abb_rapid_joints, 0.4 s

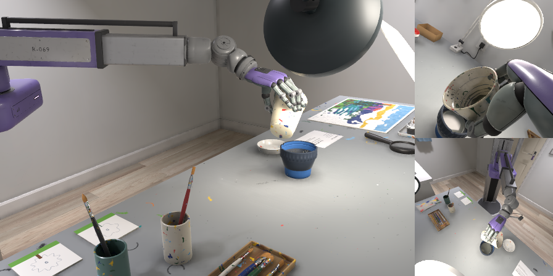R joints 4 86 197 -43 -41 61, 879 -128 183, 33 -14 -93, 70 -63 35, 71, tips 15 7 122, 21 96 121, 4 89 123, -12 87 120, -28 88 105. Torso joints 626. Camera 610 -1112 463, 5 94 -33, 100 -7 -4
MoveAbsJ [3.5,86.2,196.8,-42.8,-41.4,60.9], vmax, fine, tool0;
g_MoveTo 71.2;
Set_thumb [14.8,6.6,122.4];
Set_index [21.0,96.2,121.3];
Set_middle [3.9,89.4,123.0];
Set_ring [-12.4,87.3,119.5];
Set_little [-28.0,87.8,104.7];
Set_torso [625.8];

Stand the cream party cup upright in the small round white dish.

MoveAbsJ [0.3,85.1,174.6,-42.1,-37.3,79.4], vmax, fine, tool0;
g_MoveTo 56.4;
Set_thumb [16.1,26.6,120.4];
Set_index [20.8,90.9,122.3];
Set_middle [4.5,80.9,122.7];
Set_ring [-12.4,87.1,119.5];
Set_little [-28.0,87.8,104.8];
